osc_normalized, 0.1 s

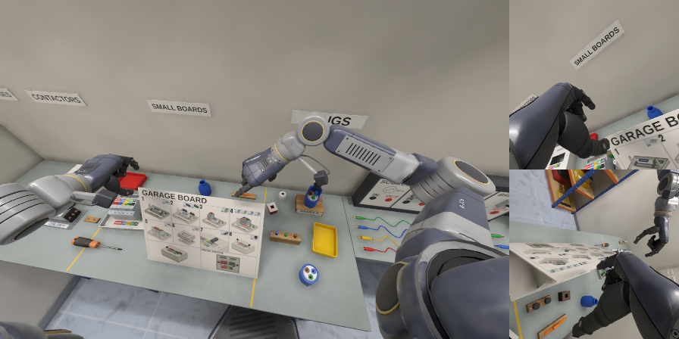R 420 -58 306, 31 14 -94, -37 93 1, 72, tips 16 -12 123, 15 106 123, 6 44 74, -10 40 66, -21 39 59. L 467 284 347, 38 -5 -92, -91 14 -39, 38, tips 15 -11 124, 15 -83 126, 7 -44 74, -10 -40 66, -21 -39 59. Base. Camera 111 -11 725, 66 -10 -74, -15 -99 0

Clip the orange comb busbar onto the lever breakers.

[0.038, 0.004, -0.046, 0.013, -0.001, -0.042, -0.37, 0.000, 0.038, 0.006, 0.000, -0.033, 0.008, 0.000, 0.000, 0.000, 0.000, 0.000, 0.000, 0.000, 0.000, 0.000, 0.000, 0.000, 0.000, 0.000, 0.000, 0.000, 0.21, 0.000, 0.000, 0.000, 0.000, 0.000, 0.000, 0.000, 0.000, 0.000, 0.000, 0.000, 0.000, 0.000, 0.000, 0.000, 0.000, 0.000, 0.000]
